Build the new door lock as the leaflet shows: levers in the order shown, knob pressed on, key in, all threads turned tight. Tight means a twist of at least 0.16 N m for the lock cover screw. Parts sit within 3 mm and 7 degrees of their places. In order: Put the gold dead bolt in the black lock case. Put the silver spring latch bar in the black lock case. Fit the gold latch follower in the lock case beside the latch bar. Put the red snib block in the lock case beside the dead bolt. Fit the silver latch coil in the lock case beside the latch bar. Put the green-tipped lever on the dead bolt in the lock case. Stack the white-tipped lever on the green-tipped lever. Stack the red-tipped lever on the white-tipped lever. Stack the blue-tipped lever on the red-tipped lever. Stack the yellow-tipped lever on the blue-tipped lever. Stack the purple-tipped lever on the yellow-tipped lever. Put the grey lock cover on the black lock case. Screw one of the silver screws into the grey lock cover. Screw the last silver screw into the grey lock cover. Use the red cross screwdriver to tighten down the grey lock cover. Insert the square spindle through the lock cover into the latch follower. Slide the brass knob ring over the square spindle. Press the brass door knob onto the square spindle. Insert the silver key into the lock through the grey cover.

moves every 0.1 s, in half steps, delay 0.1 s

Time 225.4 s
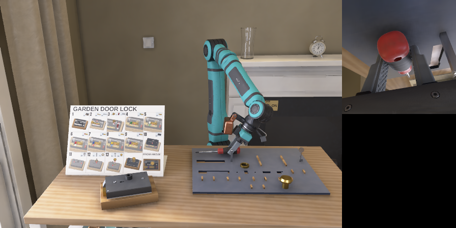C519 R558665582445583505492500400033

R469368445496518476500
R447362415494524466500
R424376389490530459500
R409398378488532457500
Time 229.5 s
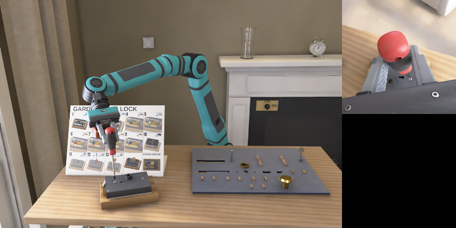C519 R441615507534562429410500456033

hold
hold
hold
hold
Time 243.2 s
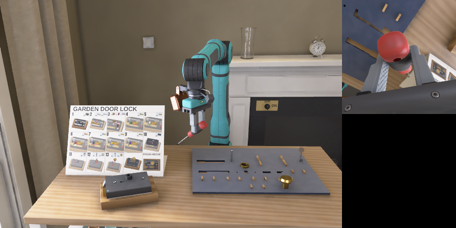C519 R521620537501600498429499429032

R621558618527448538500
R615570624524448540500
R604586627520450540500
R594602627515452539500
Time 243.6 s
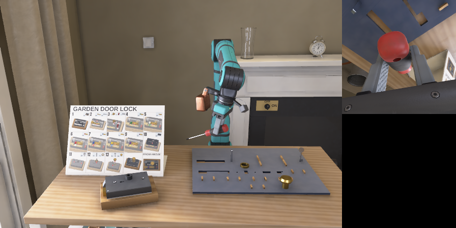C519 R543630556476597511455499411032

R574624616512454538500
R555640602510456535500
R533632572507466527500
R516608544503478518500
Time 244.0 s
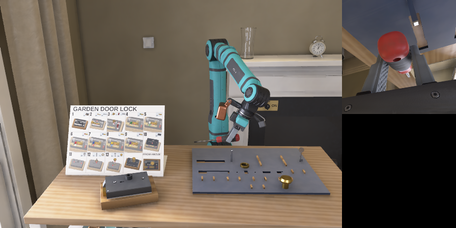C519 R557651577451587508482499402032

R507572521501490508500
R503544508
R500520504
hold
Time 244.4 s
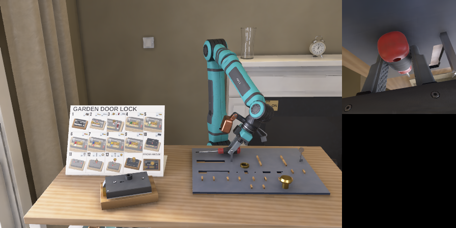C519 R559665582443582505492500400032

R500498502500500500500
R500498502
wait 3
R498500500
R496500500
hold
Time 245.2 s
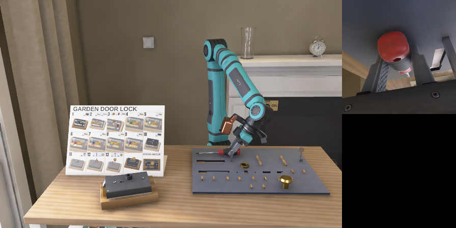C519 R559667582444582505492500400032

hold
hold
E500504
E500519
R498500502 E500538
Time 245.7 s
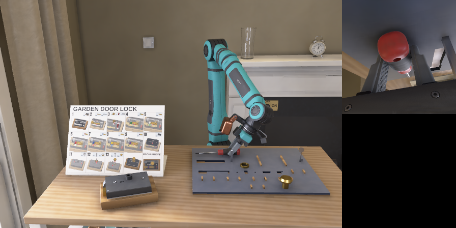C519 R559667582443582505492500400032

E500548
E500539
hold
hold
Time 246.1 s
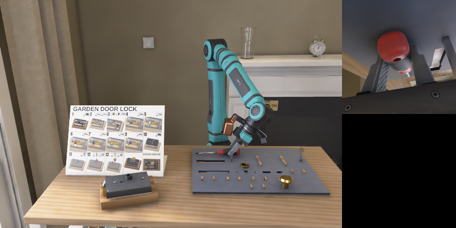C519 R559667582443582505492500400032

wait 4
R500498502500500500500
hold
hold
hold
R500498502500500500510
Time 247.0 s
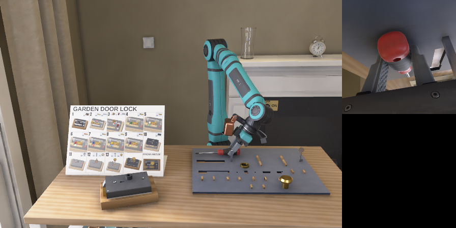C519 R559667582443582505492500400032

R500498502500500500509
hold
R498486502
R498468502500500498497
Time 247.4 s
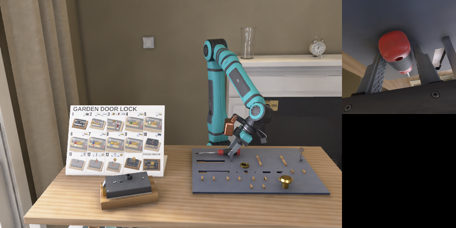C519 R559667582443582505492500400041

R498450500499500492500
R502446500499500482493
R506452498497500468500
R510460495496498454493
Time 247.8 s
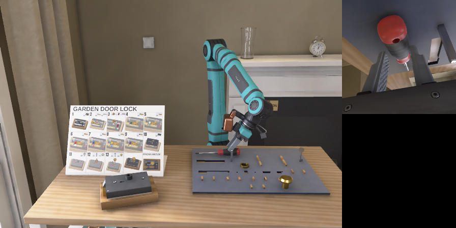C519 R559661582447584505492500400031

R509468493496498446500
R511472489495498442495
R511474481494500442500
R508474473494500444500
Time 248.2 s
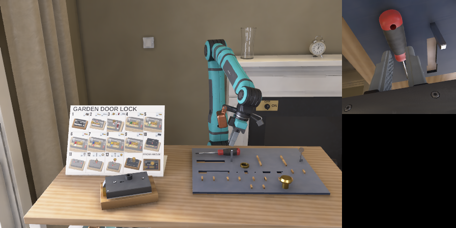C519 R560655581473596503493501400019

R499476456495500460500
R489478437498498478500
R487486431
R486490441500500498500
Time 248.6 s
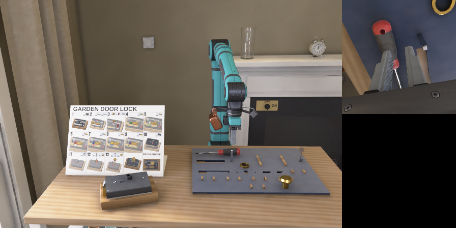C519 R561651574499600500493500400019

R492494464
hold
hold
hold
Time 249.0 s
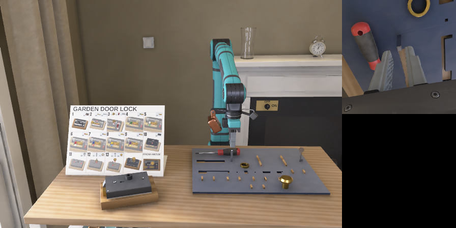C519 R559650566500600500493500400019

R498510502
R498524502500502500500
R498538502
R500544502
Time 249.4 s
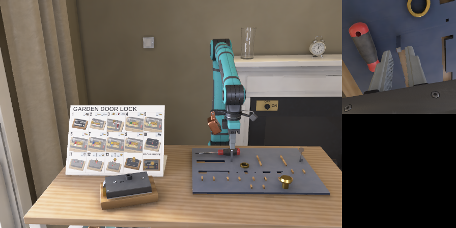C519 R558653566500600500493500400019

R500538504
R500526502
R500512502
R500504502500500500481
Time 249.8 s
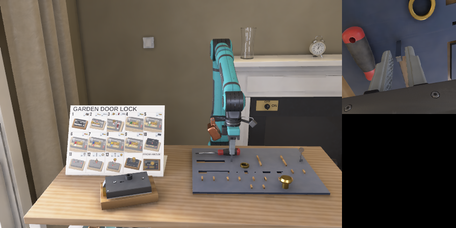C519 R559659566500600500492500400019

hold
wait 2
R500496502
R500486502
R498470502
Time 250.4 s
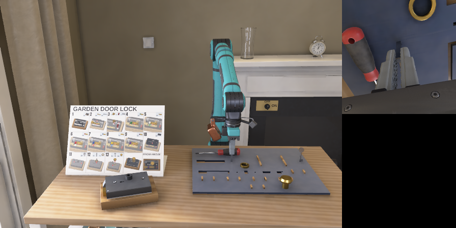C519 R559659566500600500492500400007

R496438500
R490408497498498500500
R467384484498496500500
R438380473500492500500
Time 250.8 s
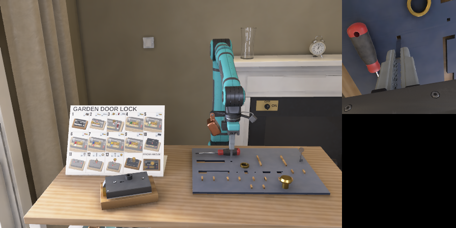C519 R558651565500600500493500400007

R403404454502490500500
R379436443502490500500
R361468435500490502500
R354486433500488502500
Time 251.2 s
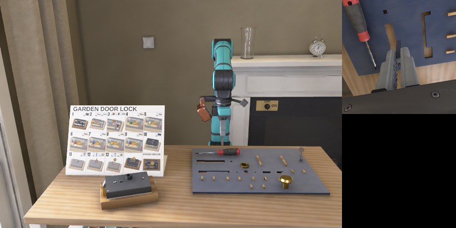C519 R544634559501600500498500400007

R351494431498488502500
R353498431500488502500
R352500432498488502500
R353500433500488502500
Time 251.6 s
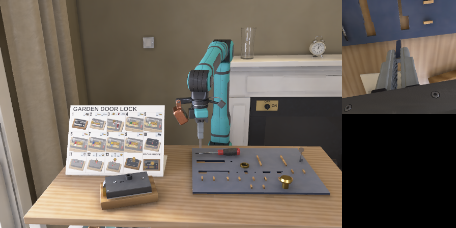C519 R519632547501600500505500400007

R352500432500488502500
R353500432500488502500
R354500431500488502500
R353502432498488502500
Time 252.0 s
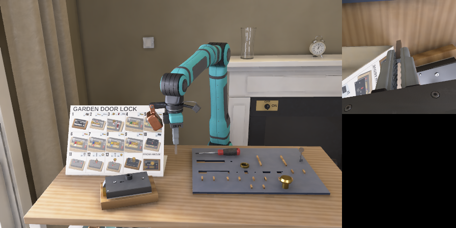C519 R494632535501600500512500401007

R354504432498490502500
R355510433500490502500
R367516437500492502500
R384526444
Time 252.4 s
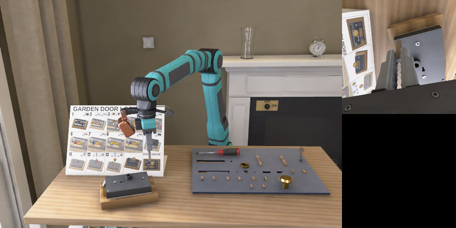C519 R469633523501600500518500402007

R422532462
R455536481500498502500
R485524495
hold
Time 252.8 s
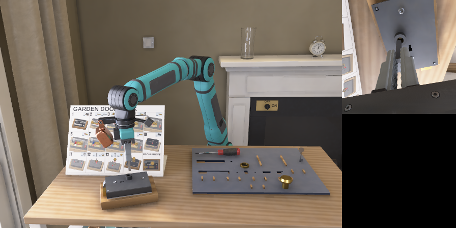C519 R452638515500600500520500402007

R502500500
hold
hold
hold
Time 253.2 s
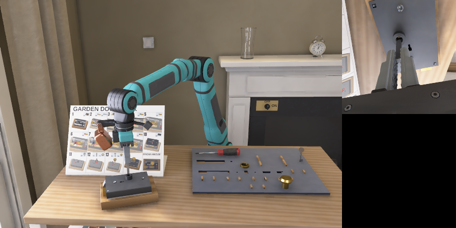C519 R452640515500600500521500402007

hold
R503496503
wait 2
R504498501
R504500501500500498500
R504504501
R503506503
